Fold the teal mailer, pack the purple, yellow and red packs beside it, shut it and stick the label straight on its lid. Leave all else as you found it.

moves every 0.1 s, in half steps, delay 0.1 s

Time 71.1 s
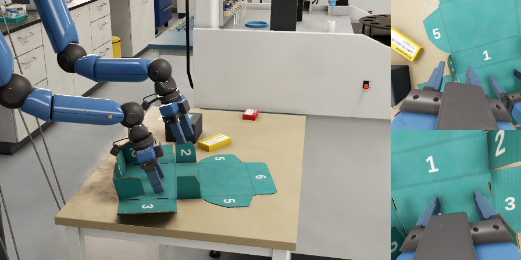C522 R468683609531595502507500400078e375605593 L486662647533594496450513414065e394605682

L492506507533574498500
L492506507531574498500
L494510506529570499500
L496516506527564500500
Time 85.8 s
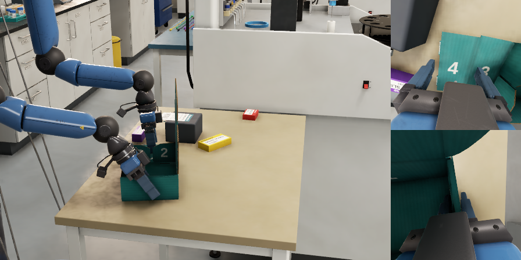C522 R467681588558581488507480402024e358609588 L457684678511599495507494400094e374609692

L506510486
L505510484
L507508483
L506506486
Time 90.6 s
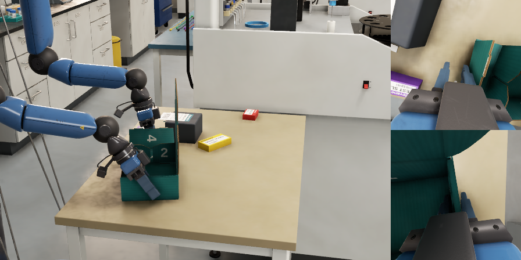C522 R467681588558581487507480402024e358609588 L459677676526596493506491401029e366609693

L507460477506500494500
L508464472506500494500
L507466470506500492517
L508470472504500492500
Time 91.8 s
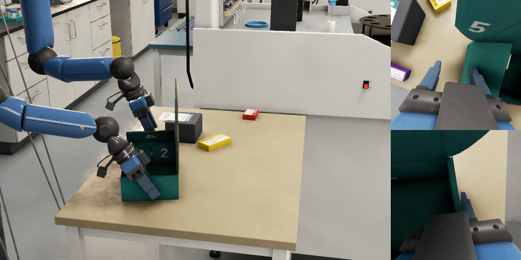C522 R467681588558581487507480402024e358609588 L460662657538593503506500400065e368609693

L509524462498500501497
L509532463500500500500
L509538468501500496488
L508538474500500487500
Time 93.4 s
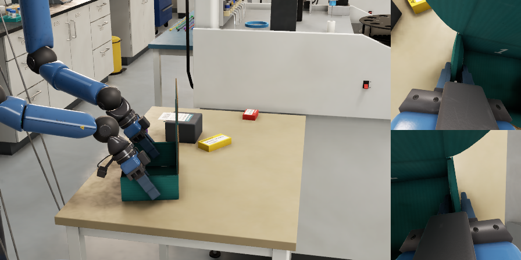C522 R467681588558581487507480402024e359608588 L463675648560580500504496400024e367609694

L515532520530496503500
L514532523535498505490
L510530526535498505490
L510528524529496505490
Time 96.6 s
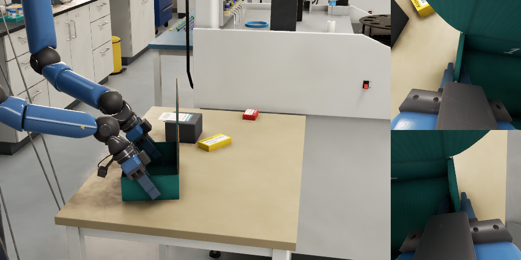C522 R467681588558580487507480402024e359609588 L464678650559580513506512401016e370609691

L506510504516498503500
L506510504511498503500
hold
L506508504511498503510
L506508504511498503507
hold
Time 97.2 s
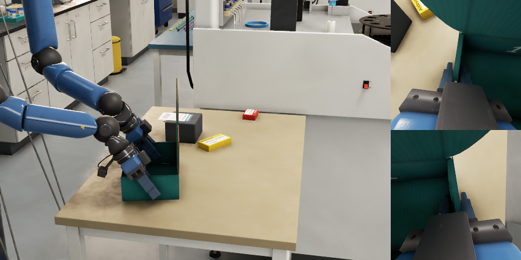C522 R467681588558580487507480402024e359609588 L464678651559579515505514401018e371609690

hold
L506506500
L504506505
L504508507504498501500
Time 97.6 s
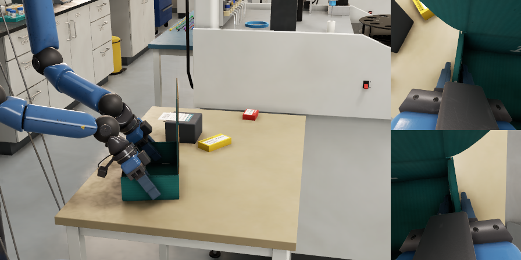C522 R467681588558580487507480402024e359609588 L464678651559579518506518402025e371609690

L504516507
L504524507505500503500
L502528508
L502532508
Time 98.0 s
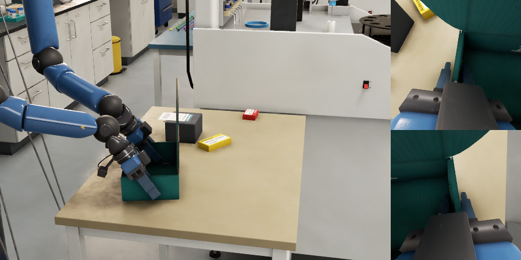C522 R467681588558581487507480402024e359608588 L464679651559579519506520402025e372609689

L503534510
L505536509
hold
hold
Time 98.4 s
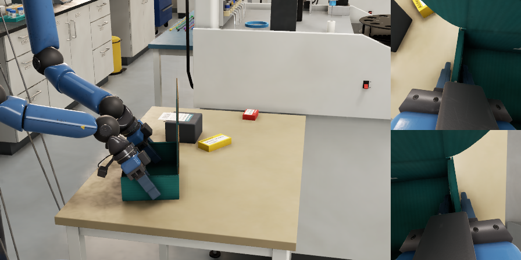C522 R467681588558581487507480402024e359608588 L464680651557580519505519402025e373609688

hold
R506512504522500495509 L510514499481498493509
R506492513541500497500 L507490489462498491500
R492464507530500495500 L487456492472498490500
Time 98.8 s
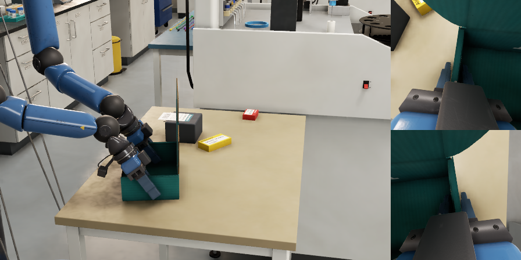C522 R467680590557582496506491401024e358609587 L463680650556582510506509401025e369610692

R471444501 L458428495489500491500
R451434499 L438414497
R447432498 L437416506499498496536
R451436499501500497500 L460440538496486501500
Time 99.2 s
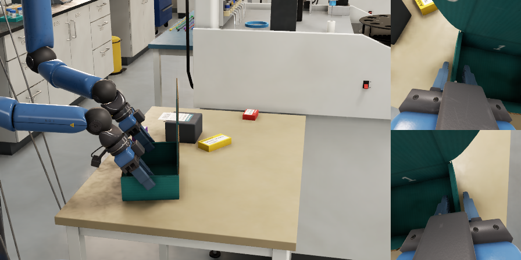C522 R460668590559581503506499400033e345610587 L455665649559581504506500400041e359609701

R461444498 L487470576494472506500
R480470498 L505492599490464507500
R496492499 L513500605490462507500
L511502606492462507500
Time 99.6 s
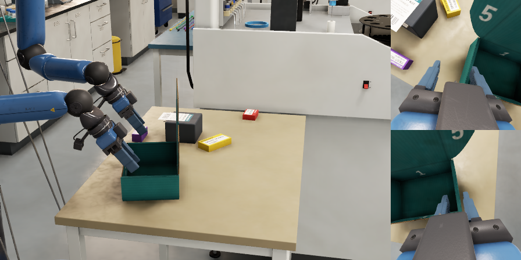C522 R453659589559581503506500400033e339609587 L452659666554584511527495404070e352608702

L509502606492462507500
L507502605490462507500
L508500604490462507500
L510500604492462507500
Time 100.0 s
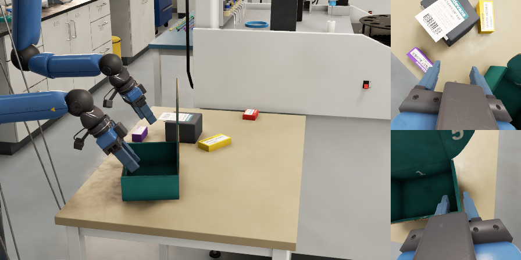C522 R453658589559580503506500400033e339609587 L454659689545588518554490416070e350608696

L513502605492462507500
L513502605492462507500
L511500606492462507500
L508500604492462507500
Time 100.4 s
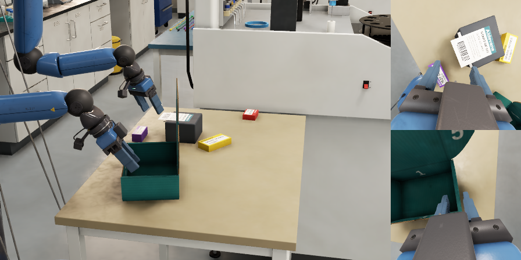C522 R453659589559581503506500400033e339609587 L456660712534591523576488436070e358609691

L508500604492462507500
L510500604490462507500
L512500603490464509500
L512500603492464509500
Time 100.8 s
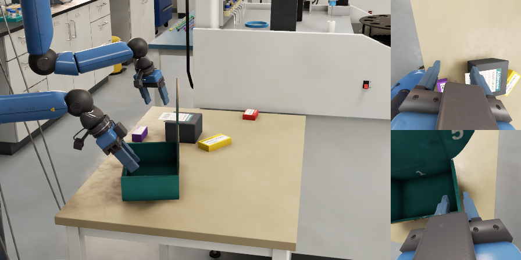C522 R453659589559581503506500400033e339609587 L458660735522595524591489461070e373609695

L510500596492464507500
L504498558495478504500
L500498519
hold
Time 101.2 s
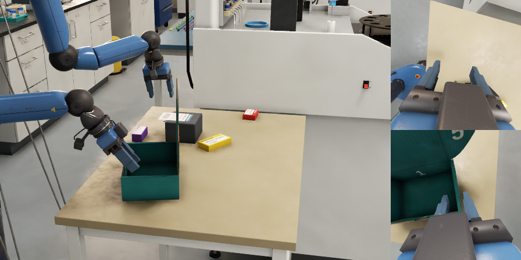C522 R453659589559581503506500400033e339609587 L460660751513597522598491480070e382608700

hold
hold
L502500499
L500500500
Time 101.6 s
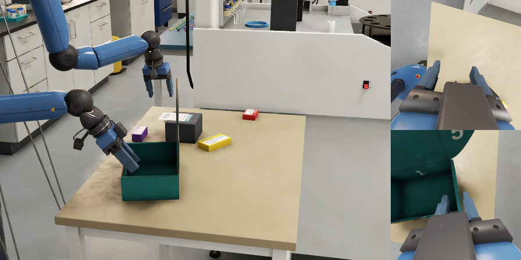C522 R453659589559581503506500400033e339609587 L460659751513597522598491480070e382608700

R498498501 L496498501
R496498499
hold
hold
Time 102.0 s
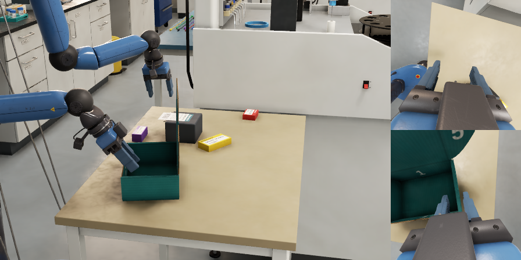C522 R453659589559581503506500400033e338609587 L459659751513597522598491480070e381608700

hold
B500500499
B500504494
B500512485
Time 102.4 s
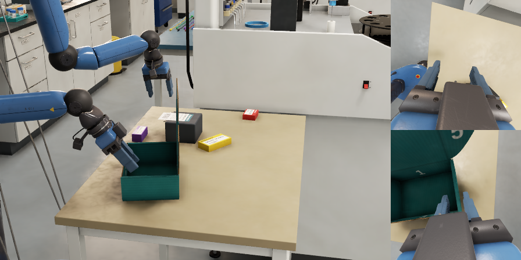C522 R453659589559581503506500400033e338609587 L460659751513597522598491480070e382608700

B499521476
B499529467
B499536459
B500542451
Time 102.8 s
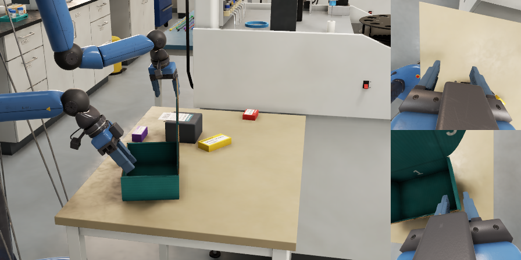C522 R449659589559580499498500400033e335609599 L470659750515596522596491472070e389608707

B500546446
B500549442
B500551440
B500551439
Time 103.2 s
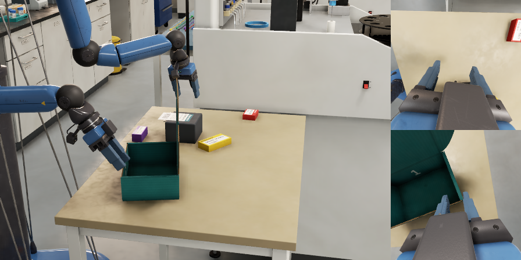C522 R443658592558581488481500402033e332609622 L491659747518597518589491456070e405608718

B500551440
B500549443
B500545446
B500540451
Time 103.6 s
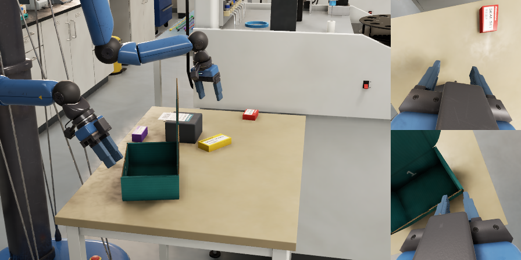C522 R438658595555580478463499407033e333609644 L512659739521597515580491441070e422608726

B500535458
B499529466
B499521475
B499513485
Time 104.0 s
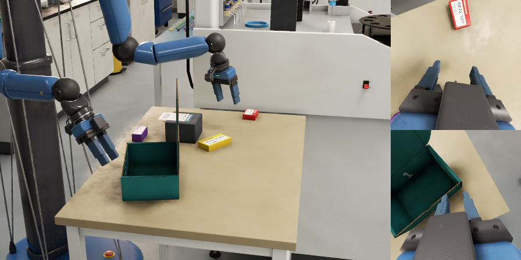C522 R434659598552581471452499412033e336609658 L526660731523597512572492431070e433608729

B500505494
hold
hold
hold
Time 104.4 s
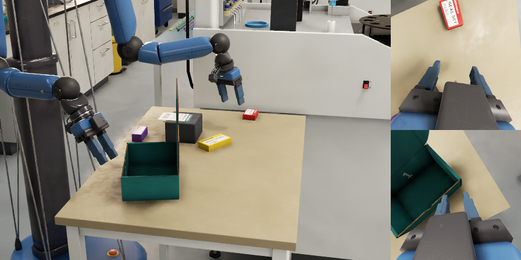C522 R433658598551581470451500413033e336609659 L528659730523597512571491430070e434608730

hold
hold
R528490468504484505495 L525500538497484505500
R551480431510468511500 L549500573497470509500
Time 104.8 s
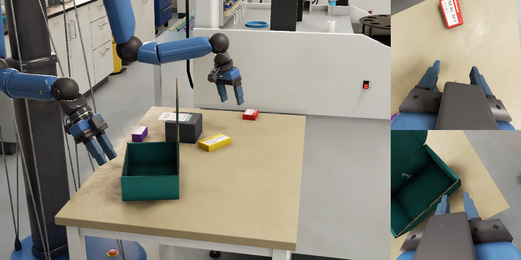C522 R434659597551581472452500412033e340609656 L528659731522597512572492431070e437608730

R561476415513462513500 L560500582497464511500
R562478417514460512500 L559502580497464511500
R558476418513462513500 L558502582497464509500
R555472421512462511500 L552508578497466509500
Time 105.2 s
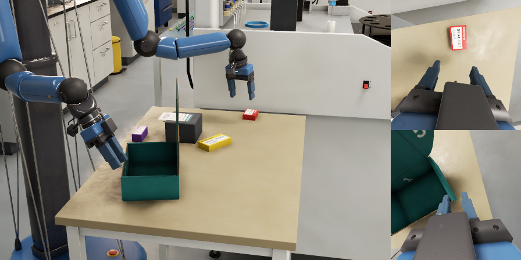C522 R447654579549587495479506402028e363605635 L541660749511598514588497453070e457601735

R550472427512464511500 L535534556498476507500
R547474430510466511500 L516564531499488503500
R530482450506478506500 L506554511
R510492480503492503500 L503522501
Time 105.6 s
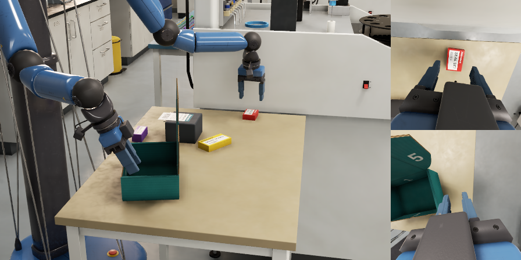C522 R458648563541590514505513401028e381590613 L547669760504599513595500468070e468595739

L497502499500500500500
R497500503
L498500501
L497522499500496500500
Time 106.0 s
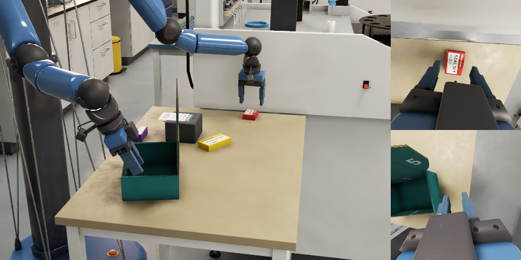C522 R459648562540591515506514401028e382590612 L548670760504599513595500468070e468594739

L497548497500492500500
L497556497
L497548499500498500496
L498530501
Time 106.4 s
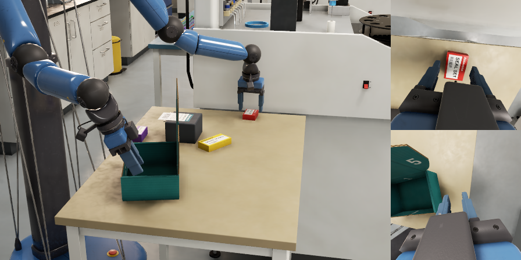C522 R459648562539591515506514401028e382590612 L547680759503599513596501471070e472592740

hold
hold
hold
L500500500500500500496
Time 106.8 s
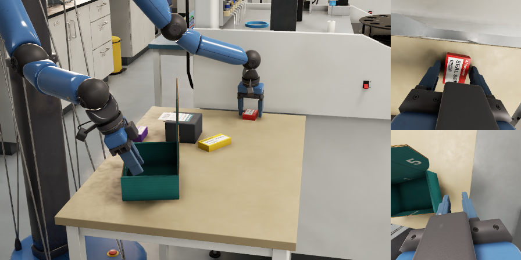C522 R459648562540591515506514401028e382590612 L547683759503599513596500472066e473591740

hold
L500500500500500500496
hold
L500498500500500500496
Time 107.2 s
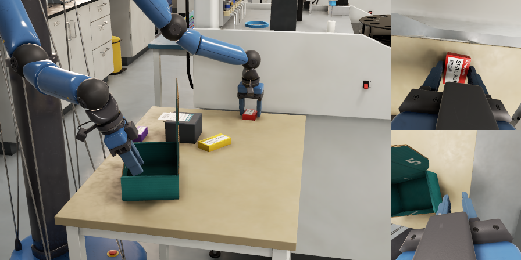C522 R459648562539591515506514401028e381590612 L547683759503599513596501472058e473591740

hold
L500498500500500500496
hold
L498500501500500500496
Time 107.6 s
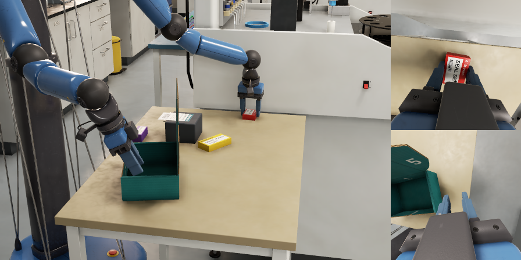C522 R459648562540591515506514401028e381590612 L547683759503599513596501472050e473591740

hold
L498500501500500500496
L500498500500500500505
L500468500
